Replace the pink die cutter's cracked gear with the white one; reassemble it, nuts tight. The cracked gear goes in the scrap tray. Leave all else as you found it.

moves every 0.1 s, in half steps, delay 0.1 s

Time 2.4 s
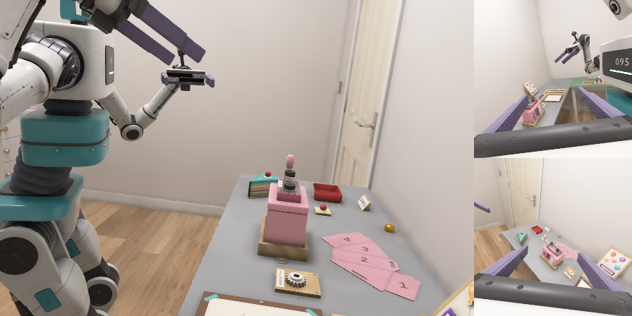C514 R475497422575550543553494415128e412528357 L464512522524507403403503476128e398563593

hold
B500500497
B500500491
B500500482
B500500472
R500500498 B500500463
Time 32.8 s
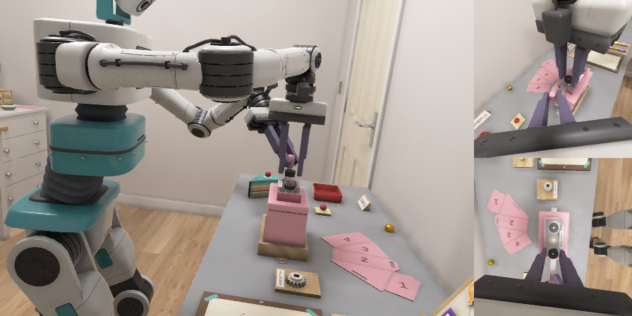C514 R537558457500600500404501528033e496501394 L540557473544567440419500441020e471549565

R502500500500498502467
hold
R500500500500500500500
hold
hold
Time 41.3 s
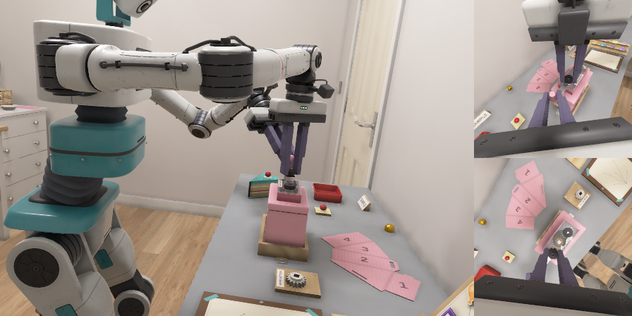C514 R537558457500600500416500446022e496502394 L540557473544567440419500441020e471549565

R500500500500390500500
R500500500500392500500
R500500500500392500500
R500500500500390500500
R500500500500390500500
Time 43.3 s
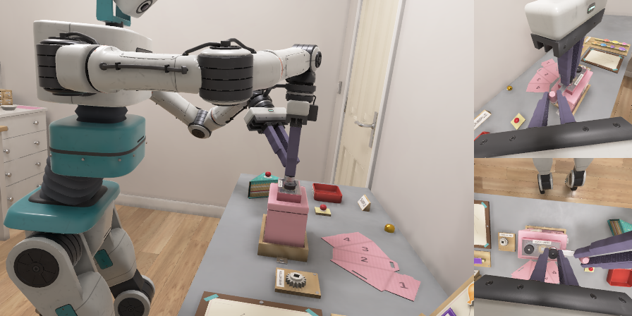C514 R537558457500600500497500600022e496502394 L540557473544567440419500441020e471549565

R500500500500390500500e500492500
R500500500500398500511
R500500500500438500500
R500500500500478500500
hold
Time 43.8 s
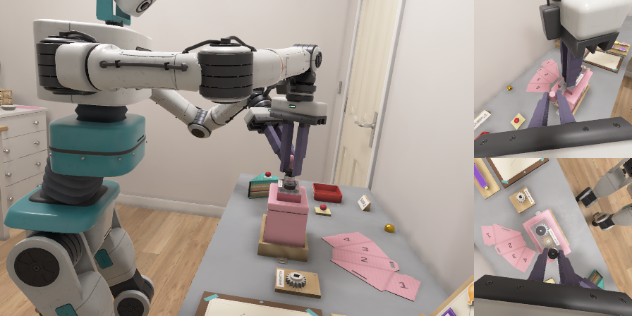C514 R537558457500600500427500568034e496502394 L540557473544567440419500441020e471549565

R500500500500508500500
R500500500500546500500
R500500500500584500500
R500500500500598500500
R500500500500602500500
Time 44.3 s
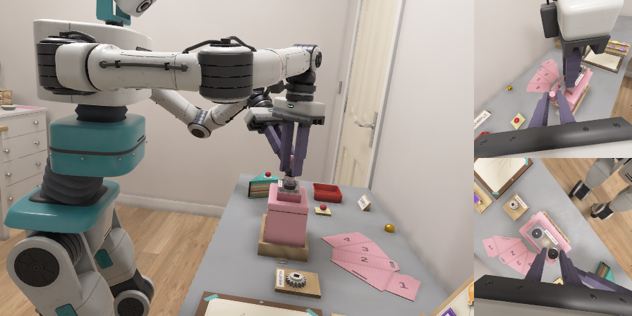C514 R537558457500600500460500592033e496502394 L540557473544567440419500441020e471549565

R500500500500602500500
R500500500500602500500
R500500500500602502500
R500500500500604502500
R500500500500604500500
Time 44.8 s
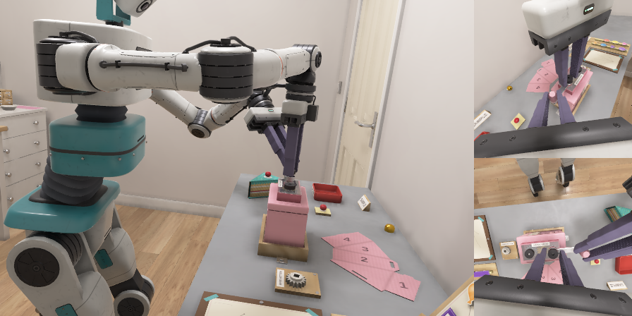C514 R537558457500600500554500584033e496502394 L540557473544567440419500441020e471549565

R500500500500602500500
R500500500500602500500
R500500500500602500500
R500500500500602500500
R500500500500596500500
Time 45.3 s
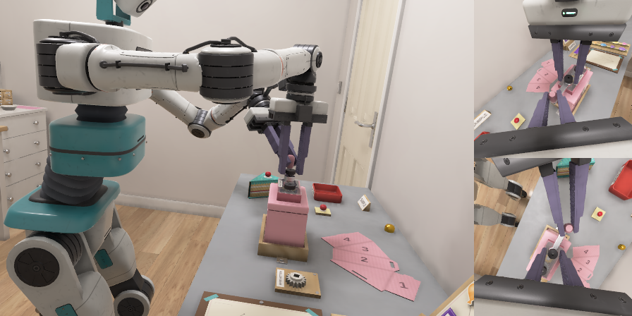C514 R537558457500600500599500512033e496502394 L540557473544567440419500441020e471549565

R500500500500560500500
hold
hold
R500500500500500500467
hold
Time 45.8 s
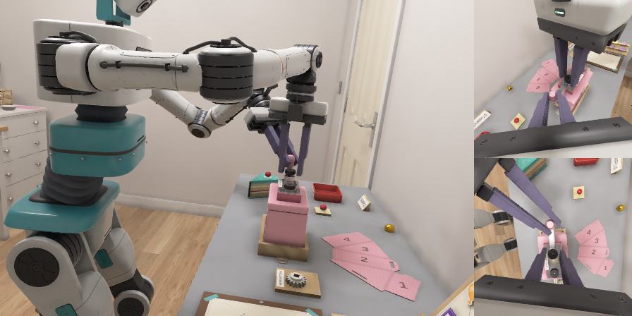C514 R537558457500600500594500466033e496502394 L540557473544567440419500441020e471549565

hold
hold
R500500500500492500500
R500500500500456500500
R500500500500418498500
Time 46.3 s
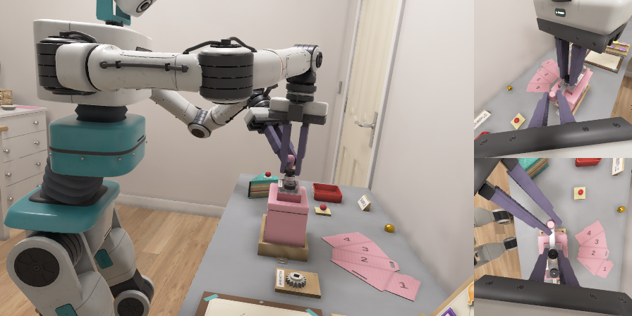C514 R537558457500600500596500473024e496502394 L540557473544567440419500441020e471549565

R500498500500402498500
R500498500500398500500
R500498500500398500500
R500498500500398500500
R500498500500398500500
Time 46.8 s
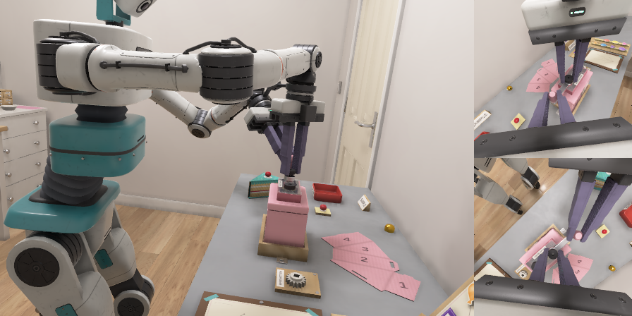C514 R537558457500600500579500561024e496502394 L540557473544567440419500441020e471549565

R500498500500398500500
R500498500500398500500
R500496500500398500500
R500496500500398500500
R500496500500398500500
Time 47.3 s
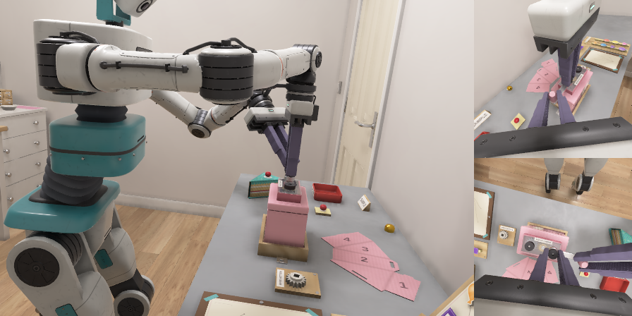C514 R537558457500600500484500599024e496502394 L540557473544567440419500441020e471549565

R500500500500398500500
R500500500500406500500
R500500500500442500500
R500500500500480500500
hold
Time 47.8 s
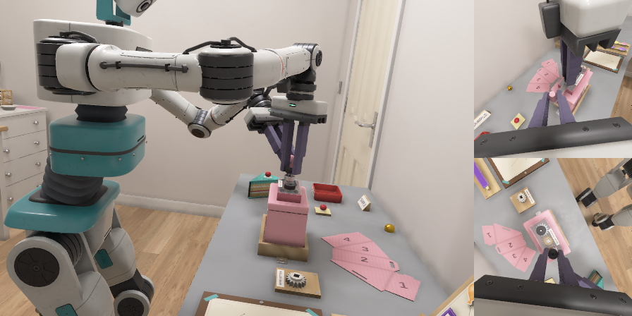C514 R537557457500600500427500569024e496502394 L540557473544567440419500441020e471549565

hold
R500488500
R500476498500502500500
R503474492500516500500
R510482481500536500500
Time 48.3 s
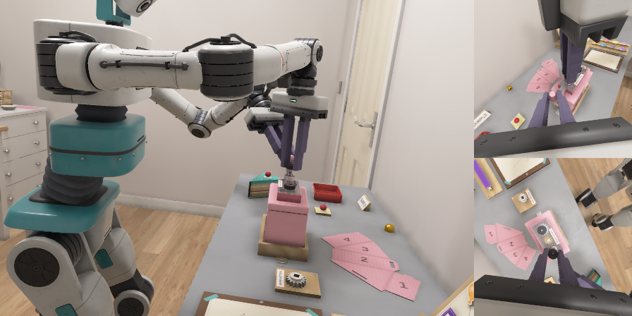C514 R537554456500600500429500570024e496501395 L540557473544567440419500441020e471549565

R514494470500556500500
R517506461500572500500 L500498500
R521516459500580500500 L500488500
R521520457500582500500 L498474498
R521522457500582500500 L489456491
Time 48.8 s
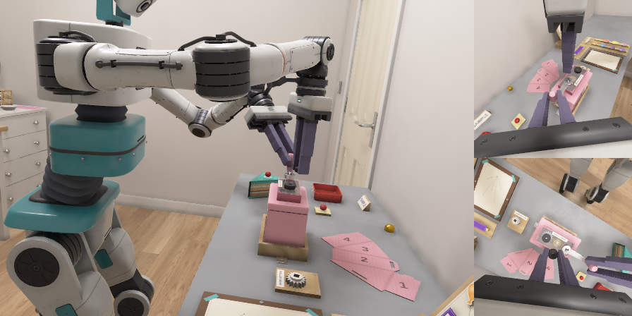C514 R542555447500600500483500599024e495501390 L540555473544567440419500441020e471549565

R521524457500582500500e491502479 L475448481
R521524457500582500500e494504483 L444466455
R521524457500582500500 L419496434498500500500
R519526457500582500500 L410528427
R521528457500582498500 L414554431
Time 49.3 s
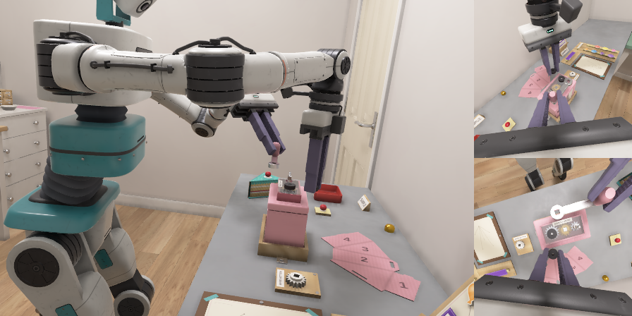C514 R548562434500600500565500576024e492504384 L524550460544567440419500441020e474549558

R521528457500582498500 L423576440e462556469
R521530457500582500500 L435592448498502500500
R521530457500582500500 L451606462
R519532459500580500500 L466612474
R521532459500580500500 L482604486
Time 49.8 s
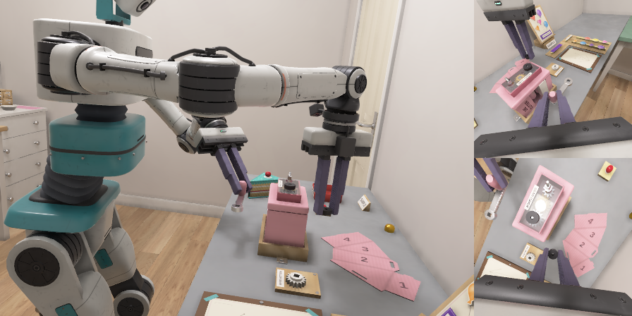C514 R553570423500600500599500516024e491506381 L509573448544566439419500441020e464561553

R521532457500582498500 L491590493
R521534457500582498500 L496568499
R521534459500580500500 L500548500
R519536461500580500500 L500532500
R519540461500578500500 L500520502
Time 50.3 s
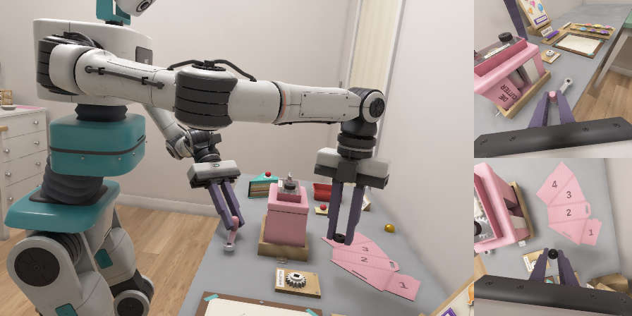C514 R559580410500600500576500435024e490512380 L507593446544566439419500442020e453569555

R517540461500572500500 L500510502
R516540466498564498500
R513542476498546498500
R508544485500530500500
R505540493500514500500
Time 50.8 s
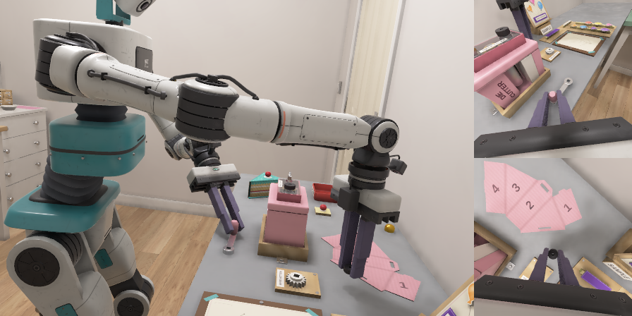C514 R563592402500600500534500406024e491517383 L507594446544566439419500442020e453569556

R502538498
R500530500500500498500
R500520500500500500512 L500502500500500500522
R500508500
R500502502500500500500
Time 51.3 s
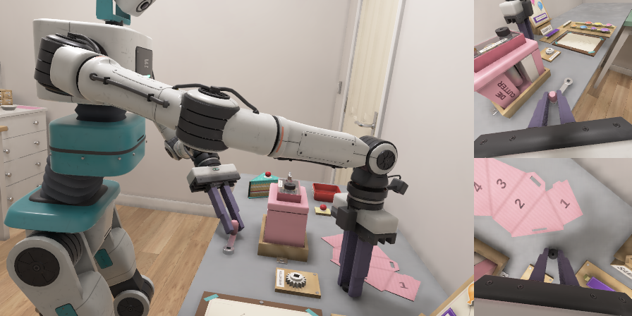C514 R563599402500600500532500405025e491520385 L507594446544566439419500442020e453569556

hold
hold
hold
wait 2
R500488500 L500488500
R500472500 L500472500
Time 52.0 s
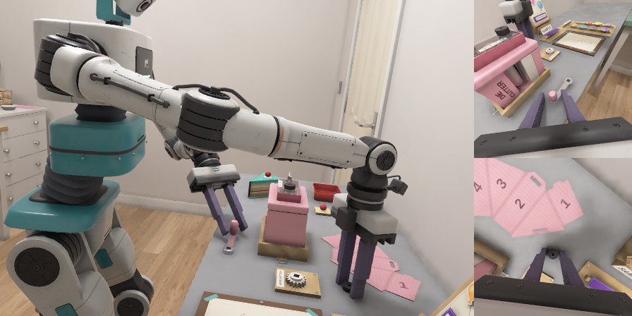C514 R563598402500600500532500405036e491519384 L507594446544566439419500442042e453569556

R497452504500506500500 L500448500
R491436509500514500500 L500426500
R485426522500530500500 L500404500
R476426533500548500508 L502390502500498502500
R471432540500558502500 L512392513503494504500
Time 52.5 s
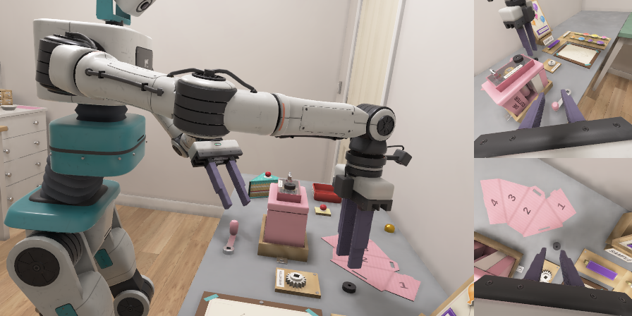C514 R560581407501600500510500400036e489512379 L507571446544566439419499441042e462563552

R469438542502560502500 L524400527504490503500
R469444542500562500500 L540418545505482505500
R468446545500566500500 L552440560505476509540
R466450547500566502500 L560464569507474509540
R466452547500568502500 L564480574507470507540e526460529
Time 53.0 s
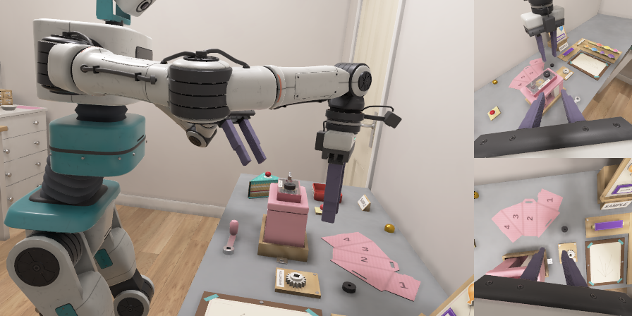C514 R551565419501600500451500413044e489507377 L518551460549572451431498428042e474552549

R466456547502568502500 L565492576507468505540e522458542
R466456547502568502500 L565502576507470505540e513468539
R466460549500570502500e506478511 L560508571504472503540e507470539
R466466549500568502500 L553510564504474501540e505474536
R468472545500564502500 L543510551504478501525e503484520
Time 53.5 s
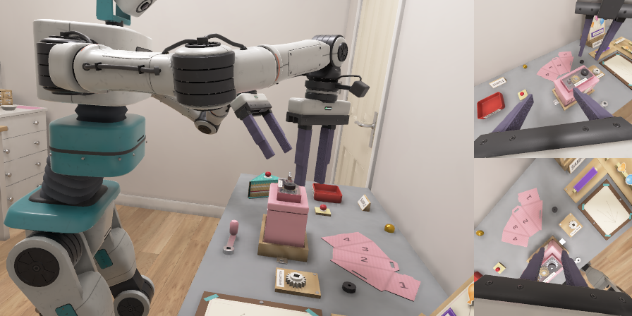C514 R542554431500600500411500455044e489503378 L534551478556576468452499413114e478544558

R471478540500560500500e506484511 L533510538502484500500
R476488533500550500500e501476506 L524508527502488500500
R481498527500538502500e501480506 L512506517500492500500
R488506516500524502500e503498506 L505502505
R495510509502512500500 L502500502
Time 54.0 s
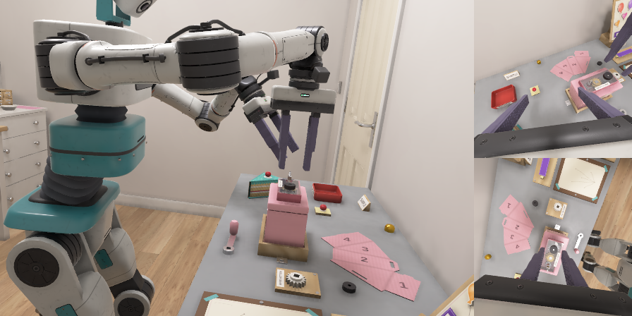C514 R535551440500600499400500501044e491498381 L541554486560577476463499407128e477542562

hold
R500502500
hold
hold
R500504500500508500493
R500508500500520500500
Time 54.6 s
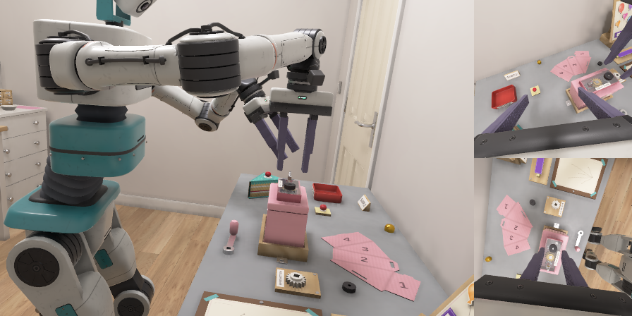C514 R535552441500600500400500505044e491499381 L541554487560577476463500407128e477542562

R500518500500532500500
R500526500500538500500
R500534500500528502500
R500536500500514500500
R500530500
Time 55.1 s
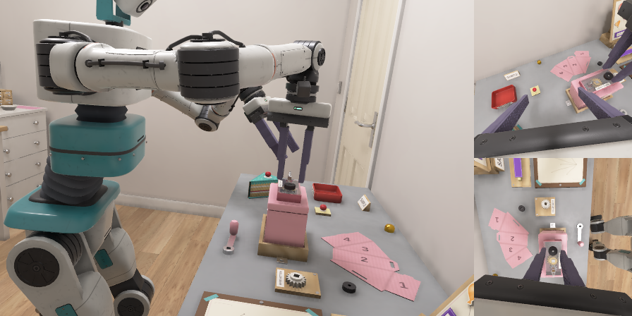C514 R535560441500600500405500530037e491502381 L541554486560577476463500407128e477542562

R500520500500500500463
R500510500
hold
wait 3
R500506500500454500500
R500506500500408500500
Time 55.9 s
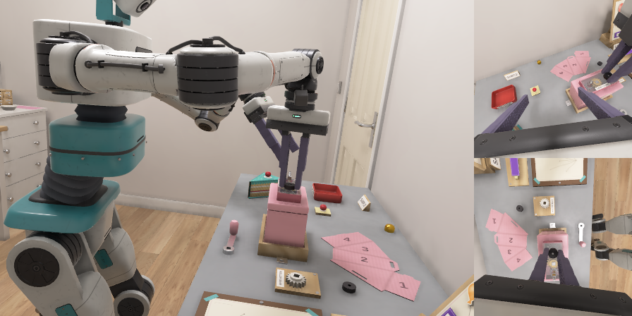C514 R535562441500600500404500526023e490503380 L541553486560577476463500407128e477542562

R500504500500390500500
R500504500500390500500
R500504500500390500500
R500504500500390500500
R500504500500390500500
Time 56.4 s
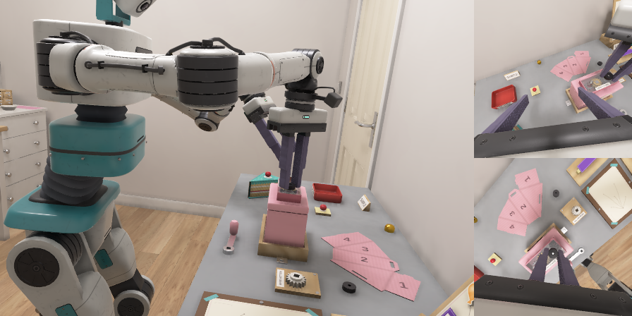C514 R535562441500600500420500440023e490504380 L541554486560577476463500407128e477542562

R500504500500390500500
R500504500500390500500
R500504500500390500500e500496500
R500504500500390500500
R500504500500390498500
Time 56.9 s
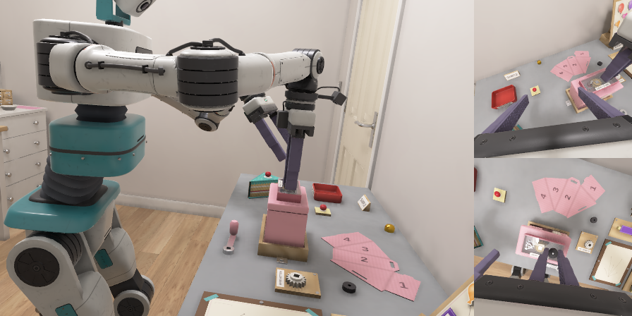C514 R535562441500600500511500401023e490504380 L541553486560577476463500407128e477542562

R500502500500390498500
R500502500500390500500
R500502500498390500500
R500502500500390500500
R500502500500390500500
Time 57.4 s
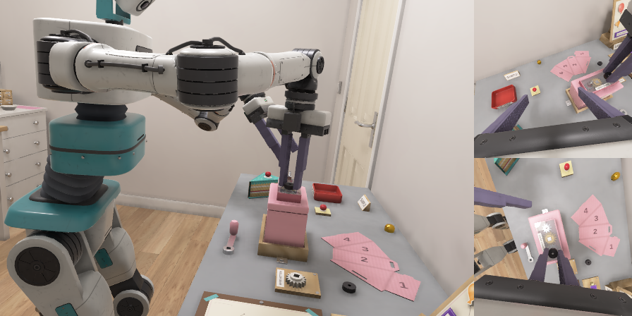C514 R535561440500600500591500459023e490504380 L541554486560577476463500407128e477542562

R500502500500390500500
R500502500500390500500
R500502500500390500500
R500502500500390500500
R500502500500390500500
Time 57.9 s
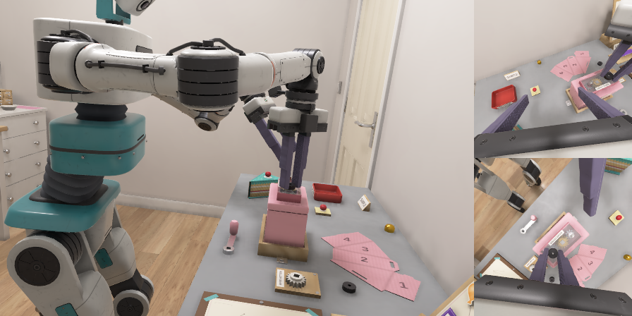C514 R535561440500600500575500566023e491504381 L541554487560577476463500407128e477542562

R500500500500390500500
R500500500500390500500
R500500500500392500500
R500500500500392500500
R500500500500392500500
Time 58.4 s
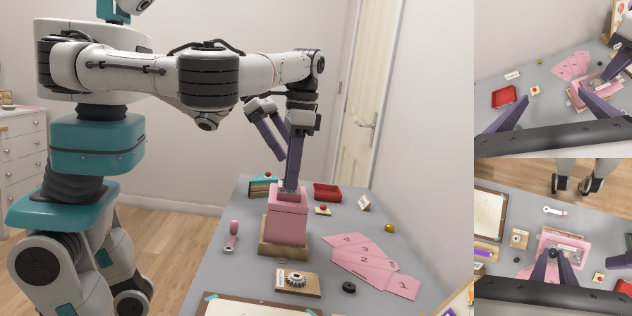C514 R535561441500600500481500598023e491504381 L541554486560577476463500407128e477542562

R500500500500400500510e498492498 Le502500500
R500500500500438500500
R500500500500478500500
hold
hold
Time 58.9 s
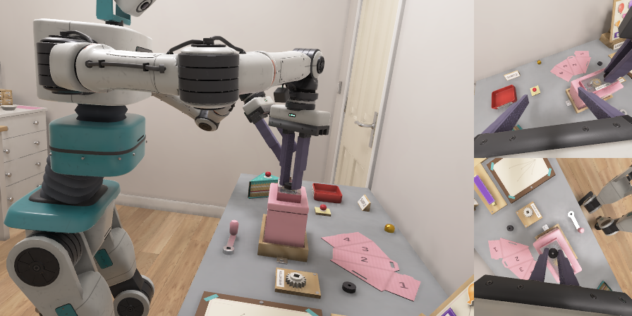C514 R535561441500600500430500571032e491503381 L541553486560577476463500407128e477542562

hold
R500500500500508500500
R500500500500546500500
R500500500500588500500
R500502500500606500500
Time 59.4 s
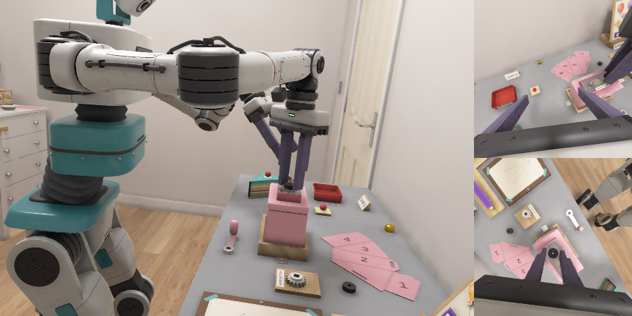C514 R535561441500600500441500581033e491503381 L541553486560577476463500407128e477542562

R500502500500608500500
R500500500500608500500
R498500500500608500500
R500500500500610500500
R500500500500610500500
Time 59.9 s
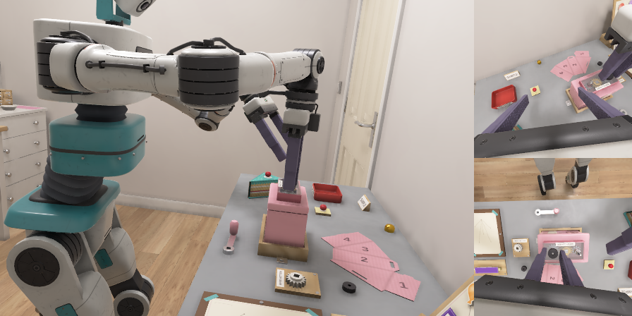C514 R535562441500600500548501588033e491504381 L541554486560577476463500407128e477542562

R500500500502608500500
R500500500502608500500
R500500500500608500500e498492498
R500500500500608500500
R500500500500610500500
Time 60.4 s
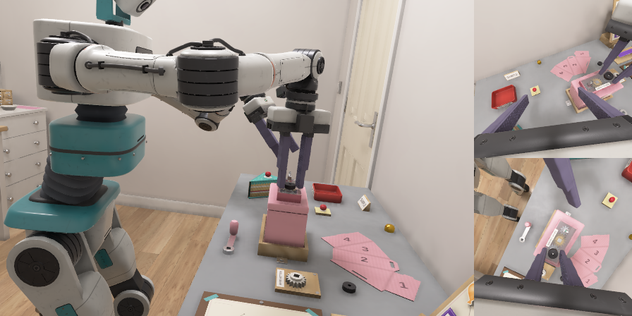C514 R535562441500600500600500503033e490503380 L541554486560577476463500407128e477542562

R500500500500610500500
R500502500500608500500
R500500500500608500500
R500500500500608500500
R500500500500608500500
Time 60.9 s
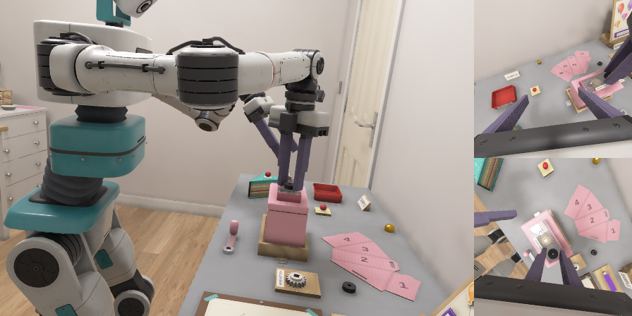C514 R535562441500600500553500415033e490503380 L541553486560577476463500407128e477542562

R500502500500610500500
R500502500500610500500
R500500500500608500500
R500500500500608500500
R500500500500608500500
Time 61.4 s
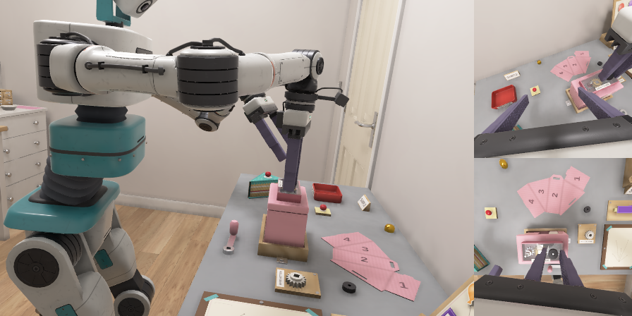C514 R535562441500600500453500411033e490504380 L541554486560577476463500407128e477542562

R500500500500610502500
R500502500500610502500e500496500
R500502500500608500500
R500500500500608500500
R500502500500602500500
